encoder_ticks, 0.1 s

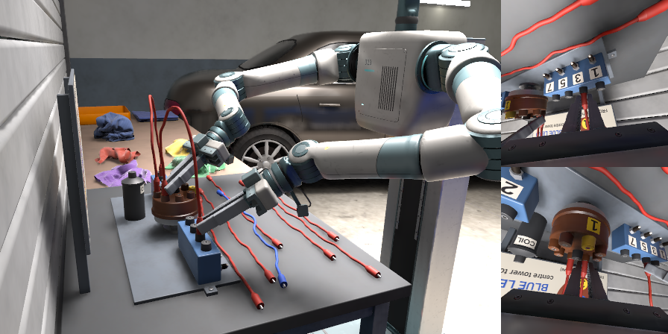R joints 78 21 -96 97 20 -58 80, 782 30 136, 79 29 -54, -35 94 0, 14. L joints 70 52 -92 109 20 -41 68, 744 220 110, 78 -29 -55, 35 94 0, 14. Torso joints 738. Base. Camera 964 983 471, -38 -88 -28, -92 39 2
2930,2288,951,3151,2272,1393,2954,14,2849,2641,1004,3289,2272,1578,2826,14,738,0,0,2048

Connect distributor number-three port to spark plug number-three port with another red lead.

2930,2288,952,3154,2273,1386,2957,24,2850,2643,1004,3292,2273,1577,2826,24,739,0,0,2048
